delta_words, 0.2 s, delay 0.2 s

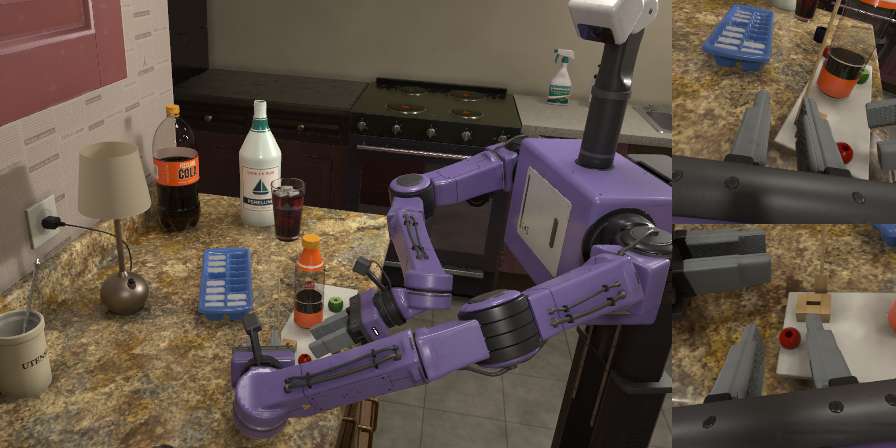R 0 631 890, -85 53 0, 0 0 100, 38. L -93 624 873, -10 20 97, 99 0 10, 26. Base. Camera 701, 2 42 91, 100 -5 0

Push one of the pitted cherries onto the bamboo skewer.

R left 19 down 25 away 1 tipaway 0 L right 0 tipaway 0 B500500500
